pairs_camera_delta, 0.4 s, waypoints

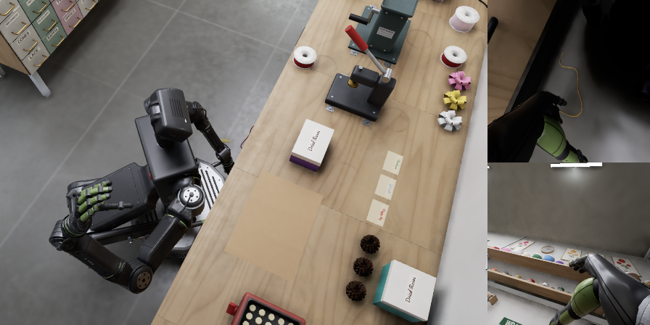R -302 82 914, 97 -24 -5, -16 -48 -86, 96, tips 15 -12 123, 21 106 124, 4 106 125, -13 107 122, -28 104 102. L -78 76 2201, -10 15 98, -59 -80 6, 72, tips 15 12 123, 15 -106 124, 6 -43 74, -10 -41 66, -21 -39 60. Camera 2062, 4 -44 -90

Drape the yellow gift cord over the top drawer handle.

R: position x=+0 y=+0 z=+0 | L: position x=+3 y=-7 z=+2 rotation rx=+1.3 ry=+1.7 rz=+2.6 grip=+1 thumb thumb_x=+0 thumb_y=-1 thumb_z=+1 index index_x=-1 index_y=+0 index_z=+0 middle middle_x=+0 middle_y=+0 middle_z=+0 ring ring_x=+0 ring_y=+0 ring_z=+0 little little_x=+0 little_y=+0 little_z=+0
